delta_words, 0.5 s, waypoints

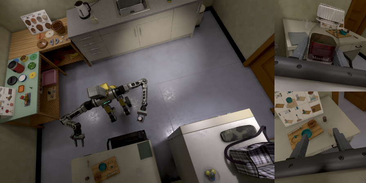R -794 1471 1, 0 49 -87, -100 1 1, 61. L -187 1647 268, -26 0 -97, -97 0 26, 55. Base. Camera 1795, -13 93 35, 99 13 0

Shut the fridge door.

R left 2 away 1 tipaway 0 L left 1 up 1 near 2 tipaway 0 close 10 B501500536
